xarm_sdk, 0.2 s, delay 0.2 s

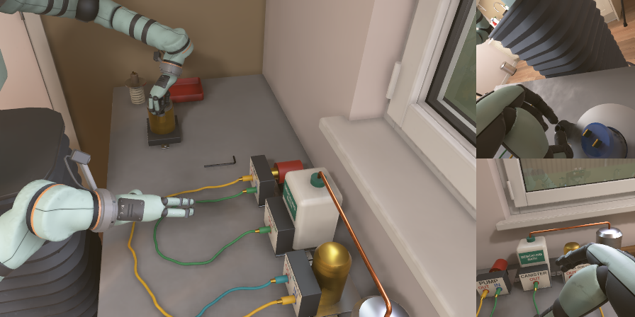R 382 -240 245, 36 70 -61, 89 -45 2, 81, tips 13 -10 103, 18 89 104, 3 90 105. L 391 265 113, 0 1 -100, 61 79 0, 5, tips 14 -26 90, 15 -53 91, 6 -36 62. Base. Camera 404 -759 751, 16 76 -63, 98 -20 1
right.set_servo_cartesian([382.5, -240.2, 245.3, 178.3, -52.1, 64.9])
right.set_gripper_position(850)
right.move_thumb(12.6, -10.3, 103.3)
right.move_index(17.8, 89.0, 104.3)
right.move_middle(3.4, 89.6, 105.3)
left.set_servo_cartesian([391.3, 264.7, 112.6, 179.7, -0.3, 142.5])
left.set_gripper_position(57)
left.move_thumb(14.3, -26.5, 90.2)
left.move_index(14.8, -52.7, 91.4)
left.move_middle(5.6, -36.2, 61.7)
base.move(0.0, 0.0, 0.0)

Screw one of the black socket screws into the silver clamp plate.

right.set_servo_cartesian([382.5, -240.4, 245.2, 178.2, -52.0, 64.9])
left.set_servo_cartesian([391.6, 267.5, 112.4, 179.7, -0.1, 192.2])
left.set_gripper_position(59)
left.move_thumb(14.2, -26.5, 90.2)
left.move_index(14.6, -52.6, 91.3)
left.move_middle(5.6, -36.8, 61.3)
base.move(0.1, 0.0, 0.0)
